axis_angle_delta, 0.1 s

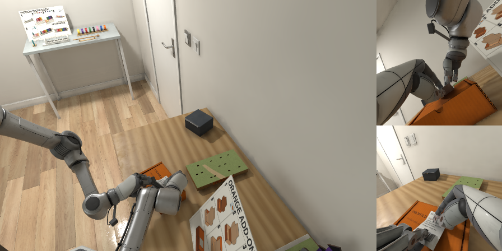R 649 -13 74, -22 64 -74, 94 33 1, 0, tips 17 40 134, 17 59 135, 7 47 81, -11 44 71. L 585 -20 87, 80 9 -59, -59 -6 -81, 0, tips 17 -42 134, 19 -58 135, 7 -49 68, -11 -47 60. Base. Camera 497 -608 908, 30 69 -66, 90 -43 -4

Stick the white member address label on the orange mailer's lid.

right position: 0.0 -0.1 -0.8; rotation: -0.95 0.09 -0.30 0.3; thumb: 0.0 0.0 0.0; index: -0.1 0.1 0.0; middle: 0.1 0.0 0.0; ring: 0.0 0.0 0.0
left position: 0.0 0.0 0.2; rotation: -0.96 -0.29 0.00 1.9; thumb: -0.1 0.4 -0.1; index: -0.1 -0.6 0.0; middle: 0.0 0.0 0.1; ring: 0.0 0.0 0.0
